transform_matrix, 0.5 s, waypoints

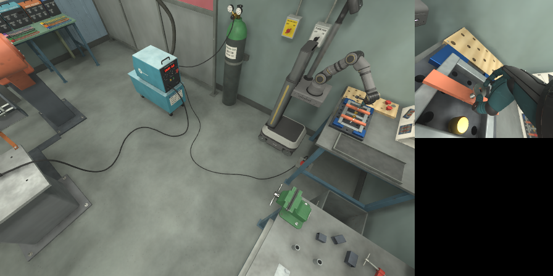R 431 -58 260, 2 4 -100, 25 97 4, 14, tips 15 21 91, 15 56 92, 5 38 52. Base. Camera 87 -1642 1325, -36 43 -83, 78 62 -2
matrix: -0.968 0.251 0.018 0.431 0.251 0.967 0.038 -0.058 -0.008 0.041 -0.999 0.260; gripper: 0.014; thumb: 0.015 0.021 0.091; index: 0.015 0.056 0.092; middle: 0.005 0.038 0.052
base: 0.000 0.000 0.000

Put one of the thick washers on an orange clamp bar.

matrix: -0.966 0.259 -0.010 0.427 0.258 0.965 0.036 -0.063 0.019 0.033 -0.999 0.259; gripper: 0.000; thumb: 0.014 0.022 0.089; index: 0.015 0.051 0.090; middle: 0.005 0.037 0.053
